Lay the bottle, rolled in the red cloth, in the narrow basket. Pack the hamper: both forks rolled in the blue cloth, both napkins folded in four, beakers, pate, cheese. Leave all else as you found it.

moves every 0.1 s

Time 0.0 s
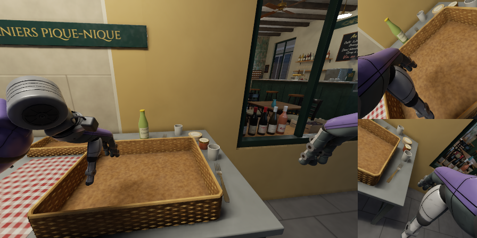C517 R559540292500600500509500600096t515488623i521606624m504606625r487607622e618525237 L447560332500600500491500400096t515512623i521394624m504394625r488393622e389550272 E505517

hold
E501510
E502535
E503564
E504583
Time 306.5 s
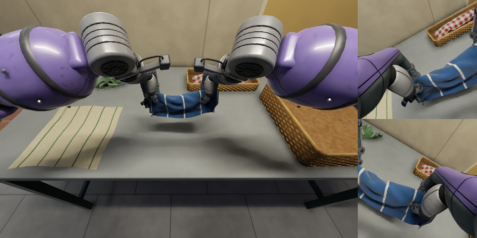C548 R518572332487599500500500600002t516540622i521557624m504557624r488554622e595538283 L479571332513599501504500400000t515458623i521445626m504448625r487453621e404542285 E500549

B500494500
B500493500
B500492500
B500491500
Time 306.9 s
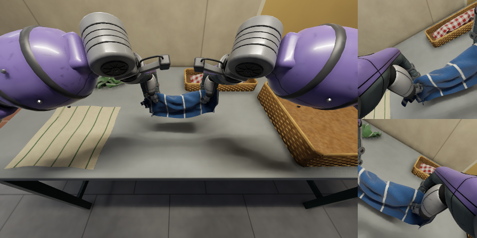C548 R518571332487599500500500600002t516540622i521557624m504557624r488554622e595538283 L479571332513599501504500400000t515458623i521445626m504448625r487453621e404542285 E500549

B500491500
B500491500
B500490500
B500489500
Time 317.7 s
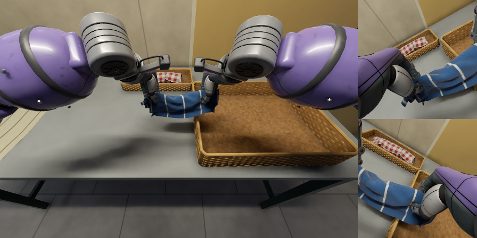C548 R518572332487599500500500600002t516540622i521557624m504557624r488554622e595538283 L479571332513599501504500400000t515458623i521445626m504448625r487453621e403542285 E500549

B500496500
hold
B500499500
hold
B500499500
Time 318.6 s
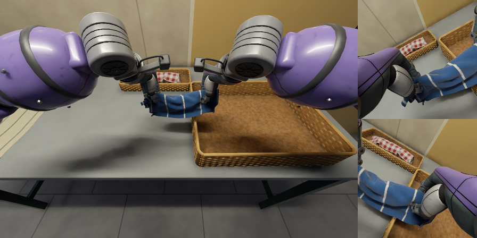C548 R518571332487599500500500600002t516540622i521557624m504557624r488554622e595538283 L479571332513599501504500400000t515458623i521445626m504448625r487453621e404542285 E500549

B500494501
B500493501
B500492500
B500492499
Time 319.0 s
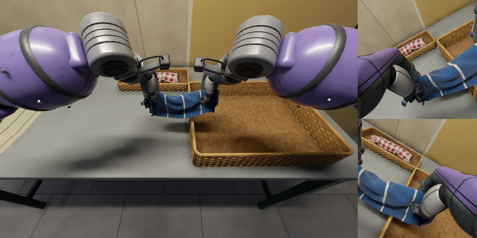C548 R518571332487599500500500600002t516540622i521557624m504557624r488554622e595538283 L480571332513599501504500400000t515458623i521445626m504448625r487453621e404542285 E500549

B500491500
B500491500
B500490500
B500490500
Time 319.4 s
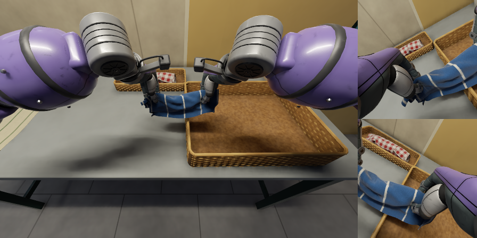C548 R518571332487599500500500600002t516540622i521557624m504557624r488554622e595538283 L479571332513599501504500400000t515458623i521445626m504448625r487453621e404542285 E500549

B500489500
B500489500
B500489500
B500490500
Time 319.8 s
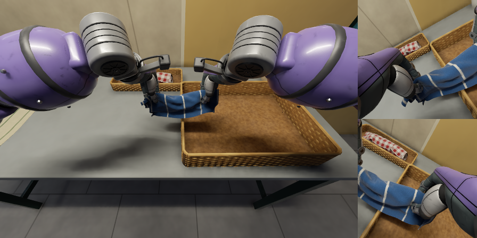C548 R518571332487599500500500600002t516540622i521557624m504557624r488554622e595538283 L479571332513599501504500400000t515458623i521445626m504448625r487453621e404542285 E500549

B500490500
B500490500
B500490500
B500491500
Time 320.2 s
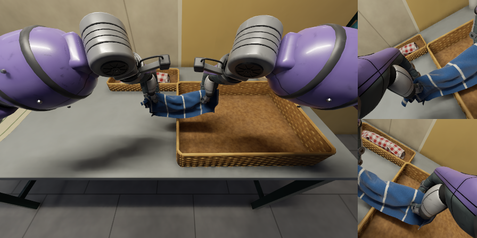C548 R518572332487599500500500600002t516540622i521557624m504557624r488554622e595538283 L479571332513599501504500400000t515458623i521445626m504448625r487453621e403542285 E500549

B500492500
B500493500
B500493500
B500494500
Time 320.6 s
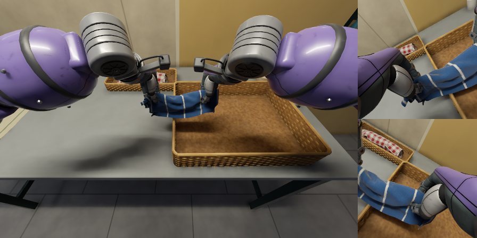C548 R518571332487599500500500600002t516540622i521557624m504557624r488554622e595538283 L480571332513599501504500400000t515458623i521445626m504448625r487453621e404542285 E500549

B500495500
B500496500
B500497500
B500498500
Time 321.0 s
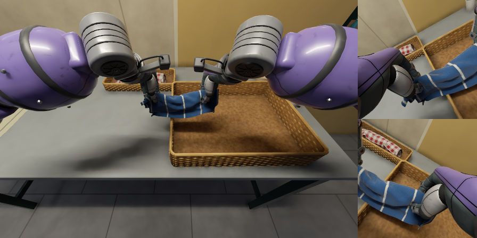C548 R518571332487599500500500600002t516540622i521557624m504557624r488554622e595538283 L479571332513599501504500400000t515458623i521445626m504448625r487453621e403542285 E500549

hold
B500499500
B500498500
B500497500
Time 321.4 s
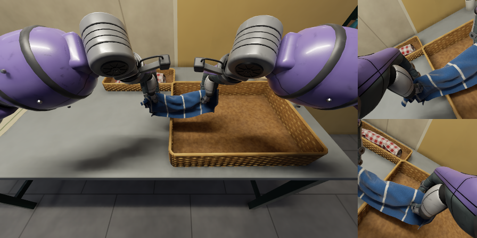C548 R518571332487599500500500600002t516540622i521557624m504557624r488554622e595538283 L480571332513599501504500400000t515458623i521445626m504448625r487453621e404542285 E500549

B500497500
B500496500
B500494500
B500493500
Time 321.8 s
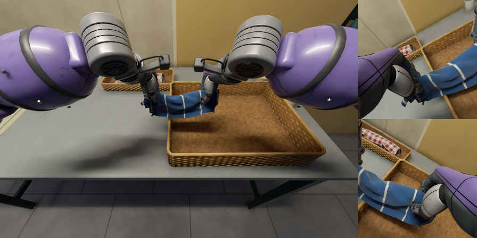C548 R518571332487599500500500600002t516540622i521557624m504557624r488554622e595538283 L480571332513599501504500400000t515458623i521445626m504448625r487453621e404542285 E500549

B500492500
B500492500
B500491500
B500491500
